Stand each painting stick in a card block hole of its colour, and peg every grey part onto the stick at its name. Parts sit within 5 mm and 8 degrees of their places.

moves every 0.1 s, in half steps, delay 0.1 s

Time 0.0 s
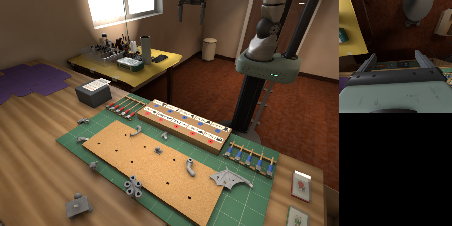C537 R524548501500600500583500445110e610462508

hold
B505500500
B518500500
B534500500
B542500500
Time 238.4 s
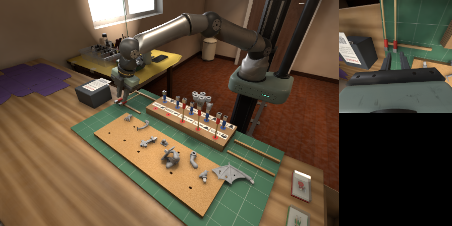C537 R444608416471595506581528448023e540541457

R496510501497510497500
hold
hold
hold
hold
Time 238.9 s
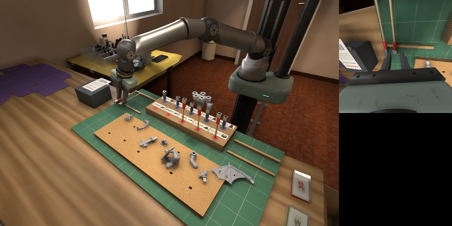C537 R444610416474596506578525442023e538546457

R500504500
R498508500
R498508500500500498500
R498502500
hold
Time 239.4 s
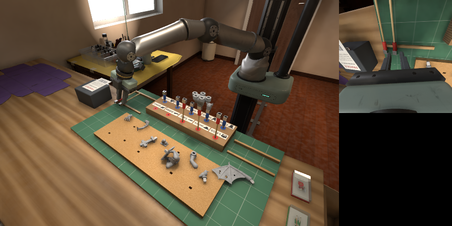C537 R444611416474596506578525442023e538547456

hold
R498508500502502501500
R496514501507502502500
R494522501509502502500
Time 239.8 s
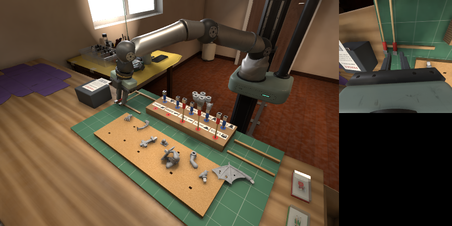C537 R443612416474596507578525442023e537548456

R494524501507502502500
R495522503
R497512503
hold
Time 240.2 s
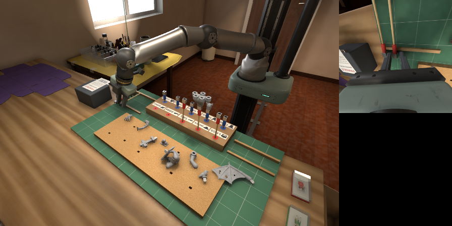C537 R442617416473596512577529443023e537553454

hold
hold
R500500500500500500477
hold
hold
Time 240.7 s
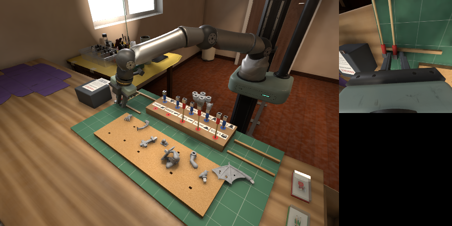C537 R442617417473595512577529443017e537553454

hold
hold
hold
R500494500
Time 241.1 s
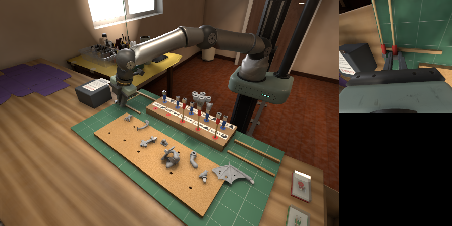C537 R442617417473595512577529443013e537553454

R502484500
R508468498499498502500
R516454496497496505500
R524444490490492511500
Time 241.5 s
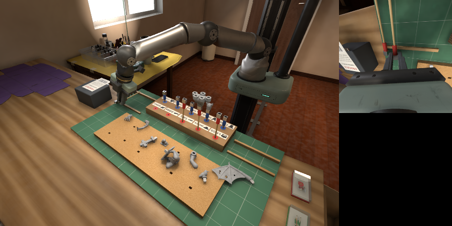C537 R443613416471595511577530443013e538549454

R535446483485488516500
R543450481480488519500
R544456479477488522500e554398542
R542462479474490521500
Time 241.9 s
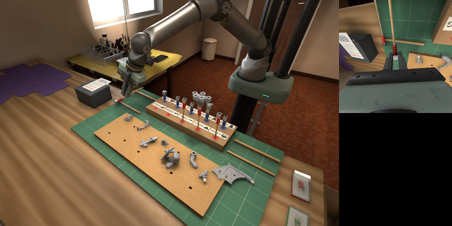C537 R451601413458591497577533446013e547526460

R542466477474490521500
R540470478472492519500
R540470480472492519500
R538470480470492520500
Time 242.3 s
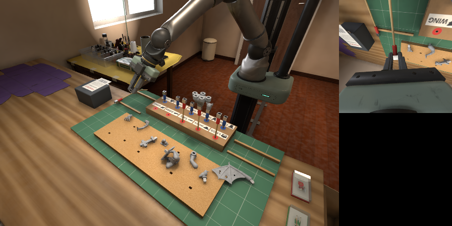C537 R460594408445580476575535444013e558510468

R538472478469492518500
R536472480469492516500
R538474480469494516500
R538476480469494516500
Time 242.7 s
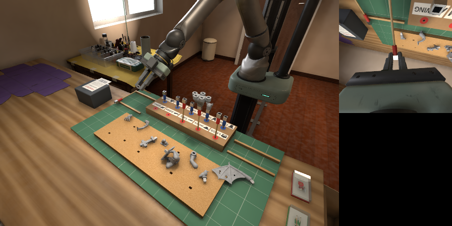C537 R468587403437564456574532440013e567501472

R538476480469492514500
R537476482469492514500
R539476482467494515500
R540478480466494513500
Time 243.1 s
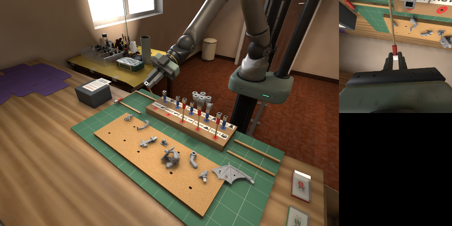C537 R477582399433543439574525437013e572498474

R539480482468492510500
R537482484468492510500
R537482484466492511500
R539484484465492509500
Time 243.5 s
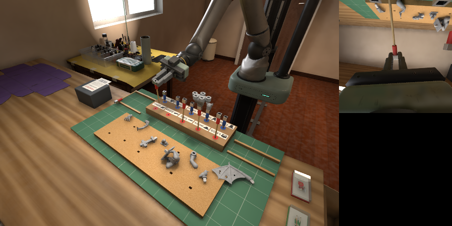C537 R486577395434521428575515436013e572498476

R537486484465492507500
R535492485468492506500
R532498488472494505500
R523508492478496503500
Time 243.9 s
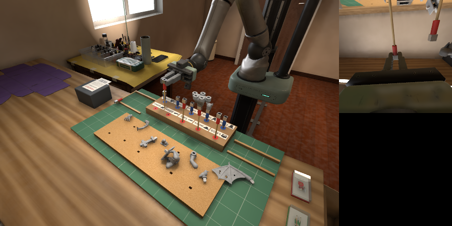C537 R494575392438499422578504438013e567501475

R514520497488496503500
R504520499494498501500
R500514500498500500500
hold
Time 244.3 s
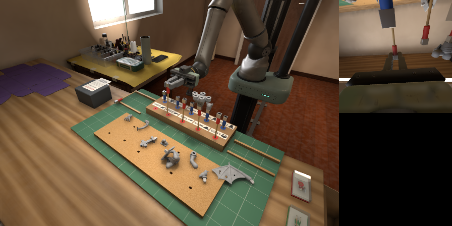C537 R496578391439491421579500439013e561505473

R500502500
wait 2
R500496500
R500490500500500498500
R500488500494500493500
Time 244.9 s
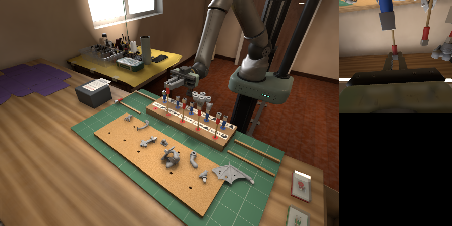C537 R496578391439491421579500439013e561506473

R500488500491498488500
R500490500485498481500
R500492500481498476500
R500496500481496476500
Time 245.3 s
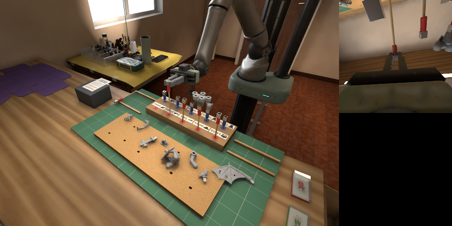C537 R496576391439491421579485441013e562505474

R500496500484496477500
R500496500487498483500
R500496500492500492500
R500500500497500497500
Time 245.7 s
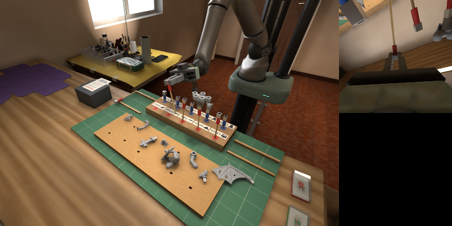C537 R496575391439491421577467445013e562504476

hold
hold
hold
R500498500502500501500
R500498500505500505500
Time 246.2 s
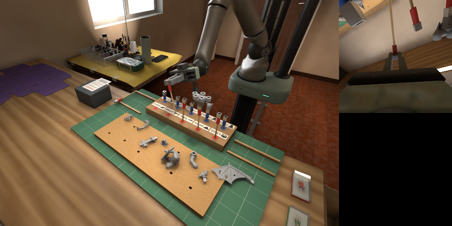C537 R496575391439491421576466445013e561504477

R500502500511500512500
R500506500519502518500
R500508500524502521500
R500512500524502521500
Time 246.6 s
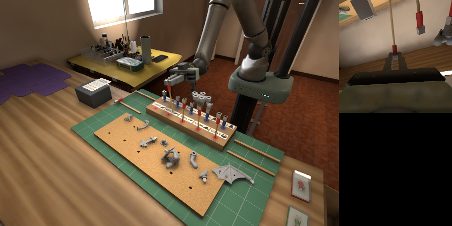C537 R496576391439494421579481441013e563504476

R498514500521502517500
R500514500516500515500
R500510500508500508500
R500508500503500503500
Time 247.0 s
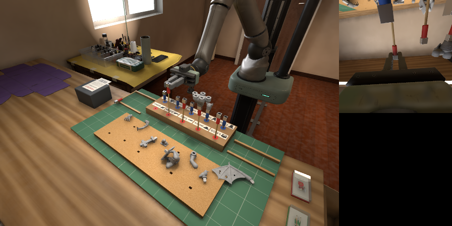C537 R496579391439497420580499439013e564503474

hold
hold
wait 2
R500504500
R500506500
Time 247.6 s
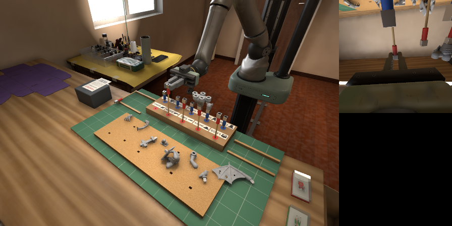C537 R496579391439497420580500439013e564504473

R500510500
R502510500
R500510500
R500510500
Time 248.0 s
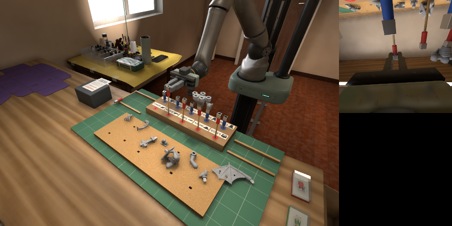C537 R496581391439497420580500439013e562505473

R500514500
R500512500
R500512500
R500510500
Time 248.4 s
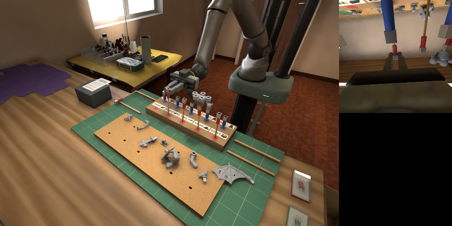C537 R496584391439497420580500439013e561506472

R500510500
R500512500
R501512496504500501500
R500510494509500502500
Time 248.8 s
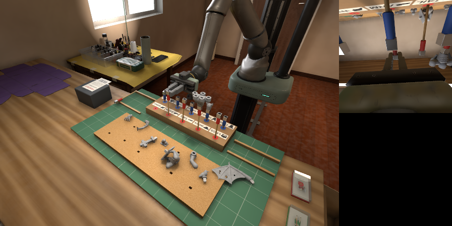C537 R496587391440498420580500439013e559508471

R500504494508500500500
hold
R500502500502502500500
hold
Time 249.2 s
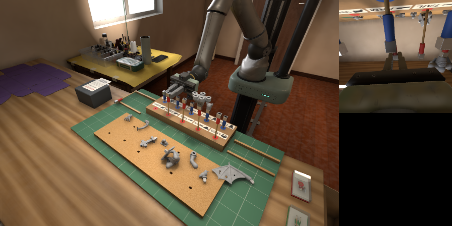C537 R496587390439501420580503439013e560508470

R502502500502500500500
hold
hold
R500500500500500500511
hold
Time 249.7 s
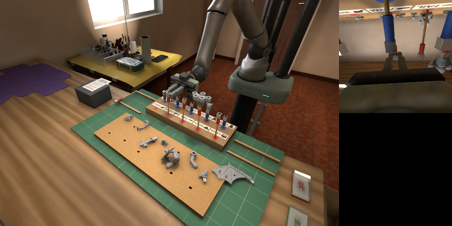C537 R496588390439501421579503439013e560508470

hold
hold
R502500501
R506500507
R510500514
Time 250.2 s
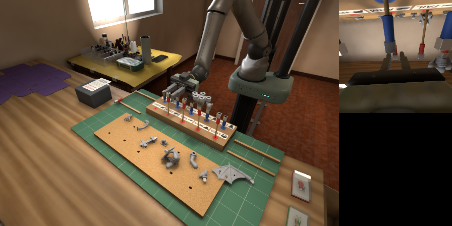C537 R497588390439501421579503439024e560508470

R516500523
R519500526
R514498521
R507500513
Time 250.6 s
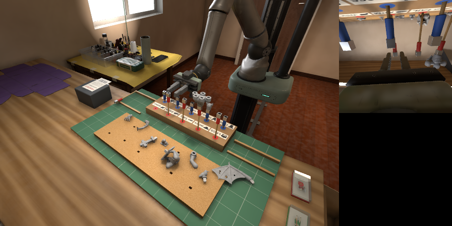C537 R500588394439501421579503439024e561506472

hold
R502500500
hold
hold
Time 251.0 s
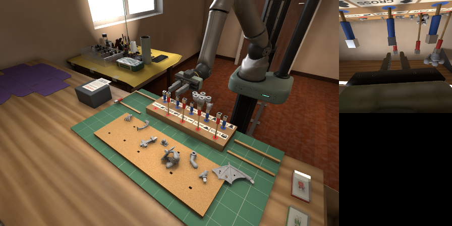C537 R501588396439501421579503439024e562505472

R495486497506500500495
R485472491510502499500
R475458484517504496500
R465454478526506489500
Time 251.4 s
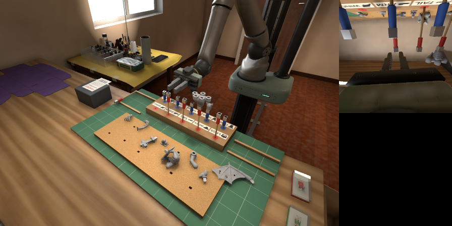C537 R499584395438506422579506439019e565503473

R465460476529506484500
R463476476531508482500
R462492479530510478500
R466504480527510475500
